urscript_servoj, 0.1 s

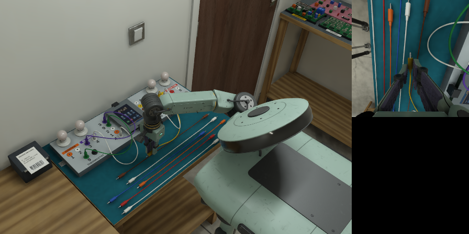R joints 67 104 -67 126 -66 100 -33, 578 -5 930, 1 -2 -100, 99 13 1, 12. Torso joints 584. Base. Camera -166 676 2112, 48 -52 -70, -70 -71 5
servoj([1.1649, 1.8231, -1.1757, 2.1961, -1.1450, 1.7390, -0.5830])
rq_move(230)
set_torso([0.584])
set_base([0.000, 0.000, 0.0000])

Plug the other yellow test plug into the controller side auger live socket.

servoj([1.1669, 1.8901, -1.1758, 2.1439, -1.1072, 1.7534, -0.4381])
rq_move(234)
